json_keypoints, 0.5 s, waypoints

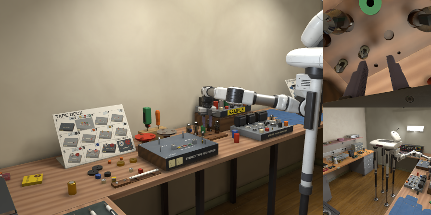R 801 157 93, 0 0 -100, -32 -95 1, 33. Base. Camera -560 1444 610, 81 -55 -21, -57 -82 -3
{"arm": {"points": [801.4, 157.4, 213.1, 809.8, 182.1, 92.9, 792.6, 131.6, 93.2]}, "base": [0.0, 0.0, 0.000]}

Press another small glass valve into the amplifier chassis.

{"arm": {"points": [815.0, 181.8, 201.9, 821.5, 207.3, 81.9, 808.9, 155.5, 82.0]}, "base": [-0.1, -0.2, 0.000]}
